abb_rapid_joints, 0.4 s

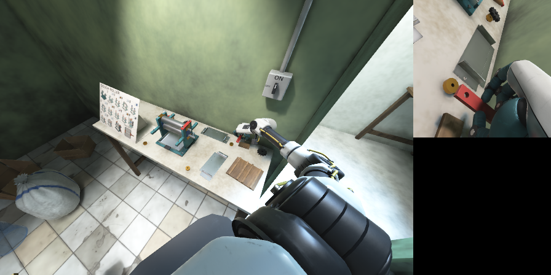R joints 0 56 78 77 -43 -50, 440 -566 64, 18 -17 -97, 89 44 9, 6, tips 18 32 107, 18 61 108, 6 45 63, -10 43 56, -22 42 51. Torso joints 448. Base. Head -34 47. Camera 57 -52 720, 56 -38 -73, -56 -83 0
MoveAbsJ [0.0,55.7,78.0,77.3,-43.1,-50.3], vmax, fine, tool0;
g_MoveTo 5.7;
Set_thumb [18.2,31.9,106.6];
Set_index [18.1,60.5,107.6];
Set_middle [6.2,44.6,62.7];
Set_ring [-9.9,42.9,55.8];
Set_little [-21.8,41.7,50.9];
Set_torso [447.8];
Set_base [0.0,0.0,0.0];
Set_head [-34.0,47.0];

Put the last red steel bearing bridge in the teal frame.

MoveAbsJ [-6.5,58.2,96.0,52.8,-35.6,-11.9], vmax, fine, tool0;
g_MoveTo 0.0;
Set_thumb [18.7,40.4,102.7];
Set_index [19.8,51.5,102.7];
Set_middle [6.2,44.6,62.6];
Set_ring [-10.2,42.5,56.0];
Set_little [-21.1,40.9,51.5];
Set_head [-33.9,46.9];
